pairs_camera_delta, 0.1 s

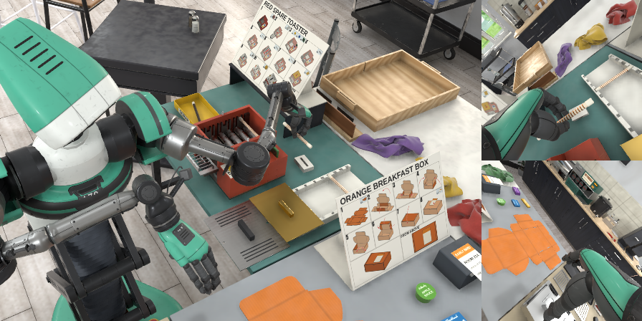R -102 234 1130, -4 73 68, 82 41 -39, 96, tips 15 -12 123, 21 106 124, 4 106 125, -13 107 122, -28 104 102. L 197 -91 1792, -11 77 63, -84 27 -47, 5, tips 15 -37 124, 23 -57 125, 6 -57 126, -10 -43 56, -22 -42 51. Base. Camera 1320, 4 -73 -68

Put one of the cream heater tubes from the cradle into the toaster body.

R: position x=+0 y=+0 z=+0 | L: position x=-51 y=-25 z=-5 rotation rx=-1.3 ry=-0.8 rz=+0.7 grip=-5 thumb thumb_x=+1 thumb_y=-12 thumb_z=-4 index index_x=-1 index_y=+5 index_z=-2 middle middle_x=-1 middle_y=+7 middle_z=-3 ring ring_x=+0 ring_y=+1 ring_z=+0 little little_x=+0 little_y=+0 little_z=+0 | base forward=+0 left=+0 turn_left=+0.0
